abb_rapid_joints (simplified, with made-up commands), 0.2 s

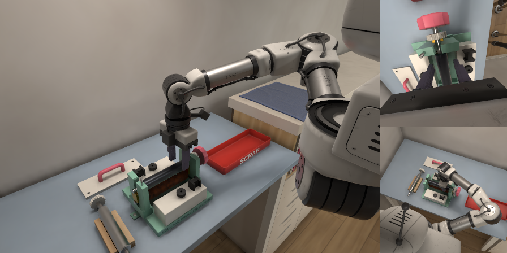R joints 61 109 -92 128 -76 77 152, 618 22 119, 0 1 -100, -100 -3 0, 48. Torso joints 659. Base. Camera 182 360 555, 65 -57 -50, -66 -75 0
MoveAbsJ [61.4,109.1,-92.1,127.6,-75.6,76.6,152.3], v10, fine, tool0;
g_MoveTo 47.8;
Set_torso [658.9];
Set_base [0.0,0.0,0.0];

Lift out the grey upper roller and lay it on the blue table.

MoveAbsJ [60.3,107.9,-95.7,127.7,-78.7,74.5,155.4], v150, fine, tool0;
Set_base [-0.2,0.0,0.0];
